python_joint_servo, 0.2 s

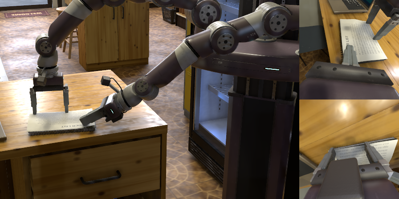R joints 54 64 12 58 0 46 93, 368 -613 926, 0 0 -100, -54 84 0, 94. L joints -58 87 9 34 137 14 36, 413 -452 932, 30 -81 -50, -94 -35 -1, 0. Torso joints 815. Camera 1592 280 1541, -85 -37 -36, -40 92 0
right.servo_j([0.943, 1.109, 0.215, 1.018, 0.007, 0.798, 1.620])
right.gripper.move(0.094)
left.servo_j([-1.014, 1.518, 0.165, 0.601, 2.384, 0.253, 0.632])
left.gripper.move(0.000)
torso.move(0.815)

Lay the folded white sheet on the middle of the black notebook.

right.servo_j([0.941, 1.104, 0.212, 1.020, 0.004, 0.811, 1.625])
left.servo_j([-1.014, 1.522, 0.159, 0.609, 2.374, 0.249, 0.641])
